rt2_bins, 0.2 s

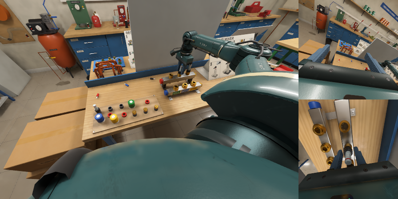R 460 -571 117, 1 0 -100, 98 -21 1, 36. L 406 194 509, 88 -42 -23, -36 -90 25, 110. Base. Head -35 50. Camera 93 -45 518, 53 -37 -76, -58 -82 0

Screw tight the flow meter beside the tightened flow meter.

0 128 128 128 128 128 213 173 128 128 128 128 128 128 0 128 128 128 128 128
